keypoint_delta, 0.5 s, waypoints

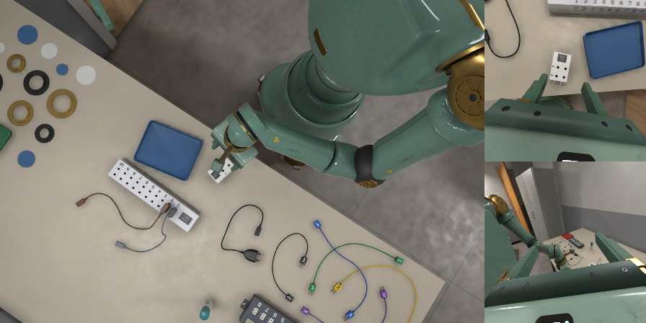R -158 522 295, 47 7 -88, -87 -11 -47, 110. L -40 895 90, -26 94 -22, -66 -1 75, 66. Camera 994, 0 100 9, 100 0 0

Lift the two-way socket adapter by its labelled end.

R500500500 L503566486499500497502501500
